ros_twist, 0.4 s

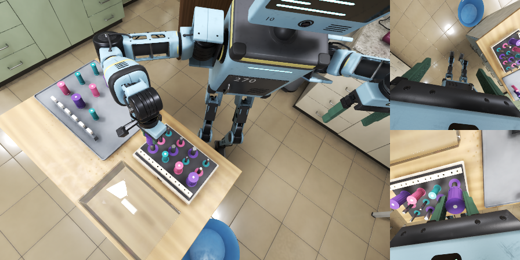R 390 -419 1035, 0 0 -100, -62 -79 0, 37. L 413 129 1285, 0 0 -100, 0 -100 0, 110. Base. Camera 695 -343 1692, -46 11 -88, -1 99 13

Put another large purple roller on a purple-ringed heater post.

right_twist: {linear: {x: 0.002, y: 0.003, z: -0.006}, angular: {x: 0.00, y: 0.00, z: 0.00}}
right_gripper: {position: 0.026}
left_twist: {linear: {x: 0.000, y: 0.000, z: 0.000}, angular: {x: 0.00, y: 0.00, z: 0.00}}
left_gripper: {position: 0.110}
cmd_vel: {linear: {x: 0.000, y: 0.000}, angular: {z: 0.000}}
